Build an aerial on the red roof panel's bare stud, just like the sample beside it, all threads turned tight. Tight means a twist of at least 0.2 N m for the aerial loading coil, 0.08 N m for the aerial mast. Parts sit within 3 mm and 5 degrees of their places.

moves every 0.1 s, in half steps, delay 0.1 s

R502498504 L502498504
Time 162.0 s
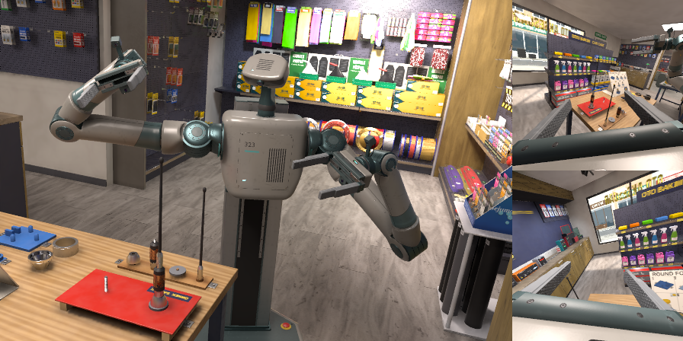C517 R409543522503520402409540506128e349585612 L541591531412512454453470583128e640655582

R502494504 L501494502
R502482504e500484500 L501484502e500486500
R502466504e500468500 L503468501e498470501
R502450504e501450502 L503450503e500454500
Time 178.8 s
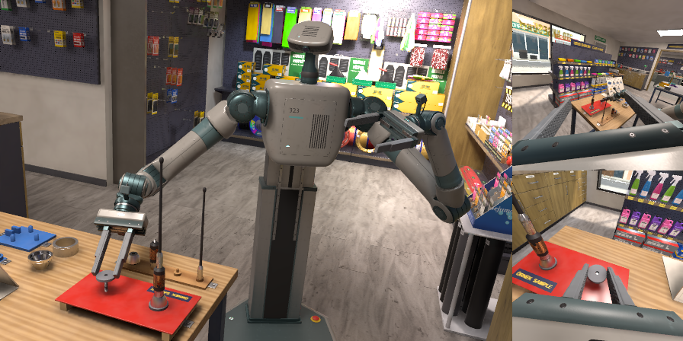C517 R418651491495560420400500506043e414635626 L577561549412512454453470583128e677625599

R502498504
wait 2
R504512505
R505528507
R507540506
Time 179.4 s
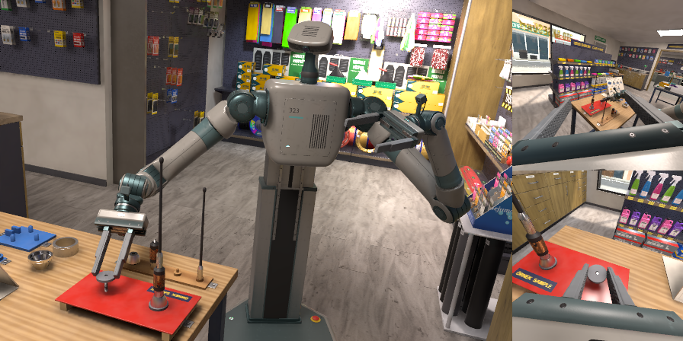C517 R418652491495560420400500506043e414635627 L577561549412512454453470583128e677625599

R507540506
R507532506
R505524507
R505516507
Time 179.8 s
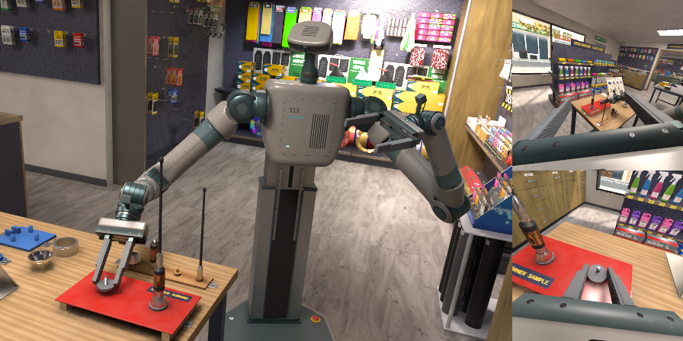C517 R418658491494559420400500507043e417638628 L577561549412512454453470583128e677625599

R505510507502498499516
hold
hold
hold
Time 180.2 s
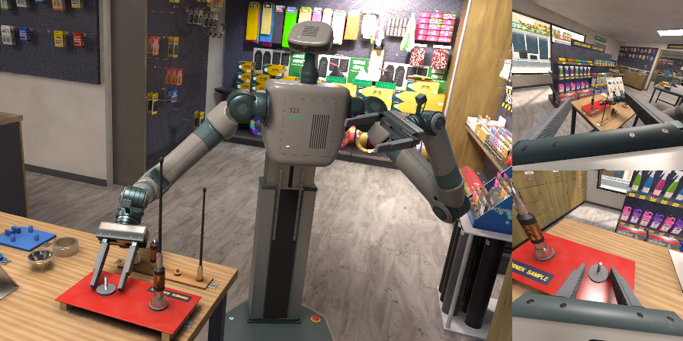C517 R418661492495560420400500506059e417639629 L577561549412512454453470583128e677625599

hold
hold
hold
R502476514
R502458530500500500497
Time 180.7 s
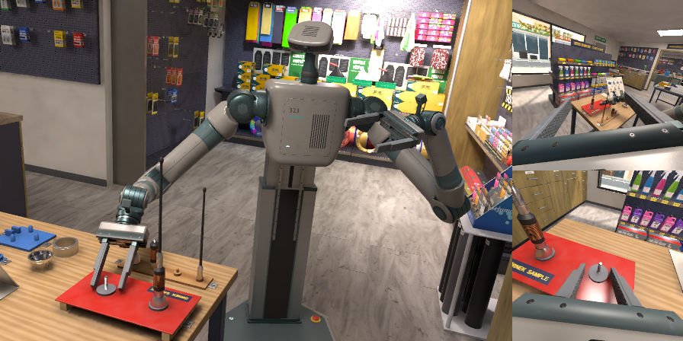C517 R418661492495560420400500506059e417638629 L577561549412512454453470583128e677625599

R502446558
R500452585
R496472606500502500500
R495492618
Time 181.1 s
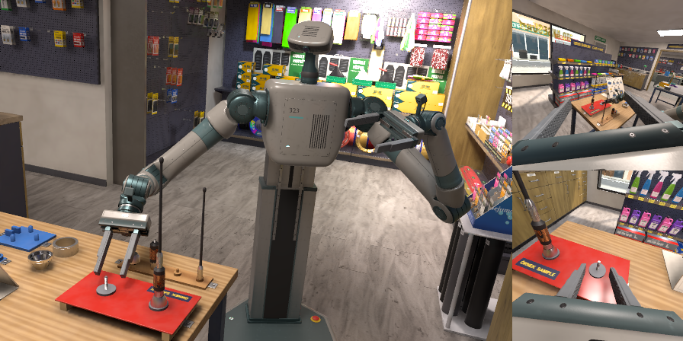C517 R418654500495560420400500506056e413636636 L577561549412512454453470583128e677625599

R499510623500504500500
R505516622500504500497
R514518623e529506621
R522516621500504500500e534502618
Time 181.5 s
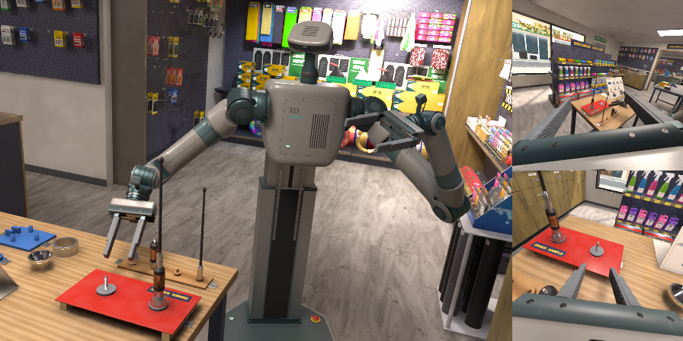C517 R418654520494560420400500508053e414637655 L577561549412512454453470583128e677625599

R530516613
R531514600
R524510575500502500500
R515506550
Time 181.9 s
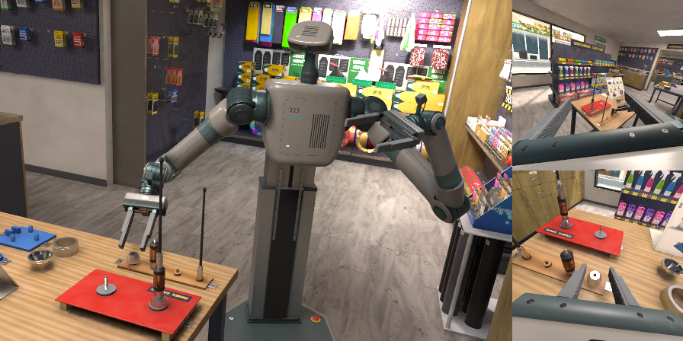C517 R422657540493560420400500509053e421637675 L577561549412512454453470583128e677625599

R509502526
hold
hold
hold
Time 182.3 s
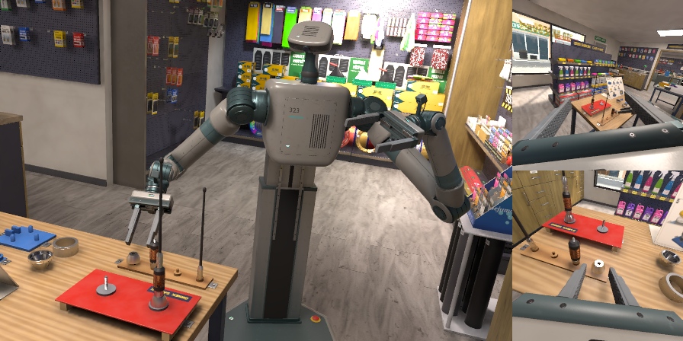C517 R424658546492560420401500510053e425638682 L578561549412512454453470583128e676625599

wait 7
R501500502
hold
hold
hold
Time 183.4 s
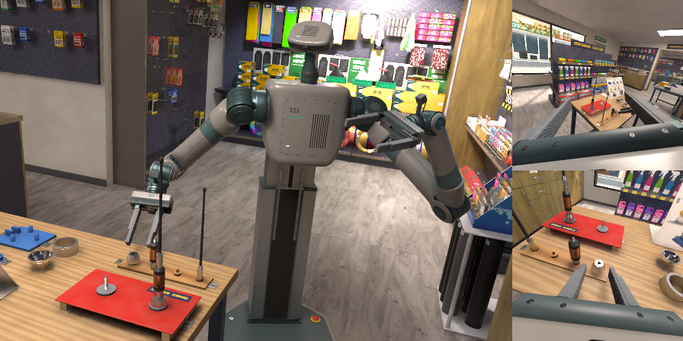C517 R424658546492560420401500510053e425638682 L578561549412512454453470583128e676625599

R498512486
R495524469
R494530461
R495526463
R497518473
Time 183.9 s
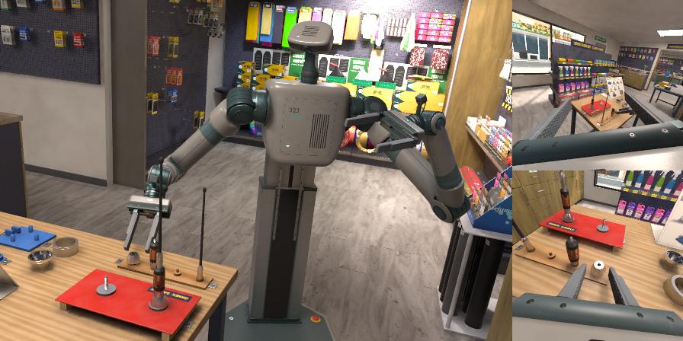C517 R423661542492560420401500510053e425640678 L578561549412512454453470583128e677625599

R498512481
R500508489e494500485
R499506494e493498490
Re495498493
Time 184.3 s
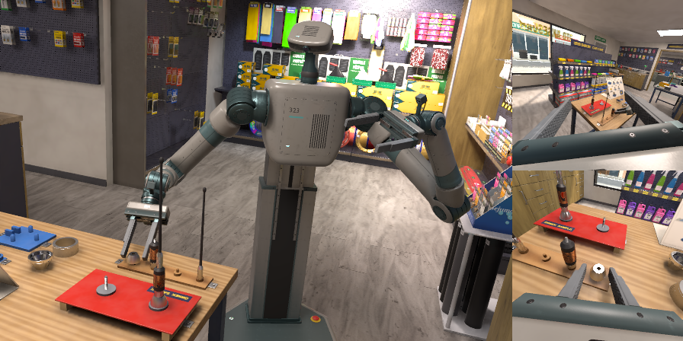C517 R423664537492560420401500510053e425641674 L577561549412512454453470583128e676625599

hold
hold
R501498502500500500460
R501498502500500500460
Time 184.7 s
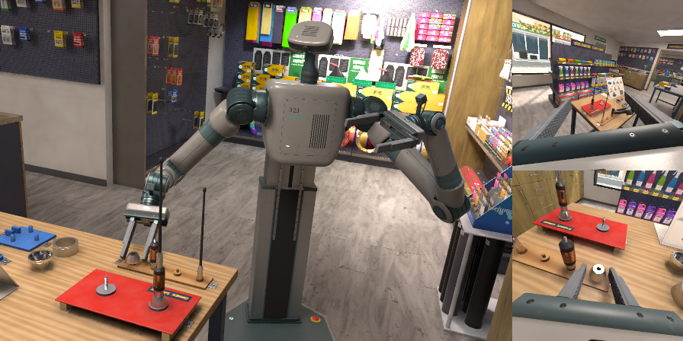C517 R423665537492560420401500510053e424641674 L578561549412512454453470583128e677625599

R501498502500500500460
R503498501500500500490
R503498501500500500490
R503498501500500500490
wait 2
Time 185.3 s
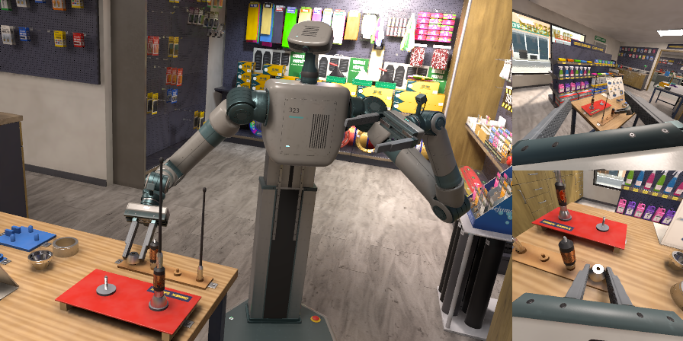C517 R422665537491560421401500511038e424641674 L577561549412512454453470583128e676625599

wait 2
R503470501
R502444495
R499426463
R495430428500496500500
R490446393e449480378
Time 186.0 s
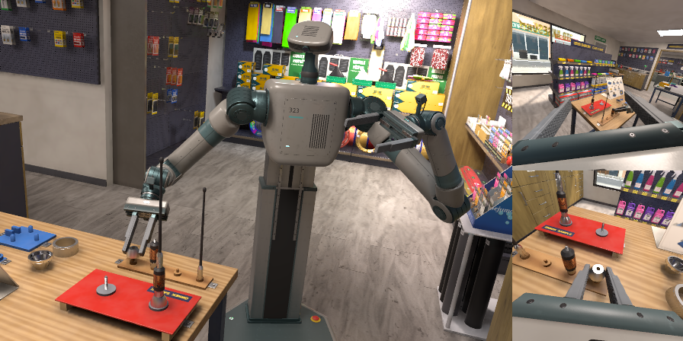C517 R423658535492560421401500510038e422640670 L577561549412512454453470583128e676625599

R488458377500496500500e455478367
R487466370e465478365
R488468372498496501500e475480367
R488472378498496501500
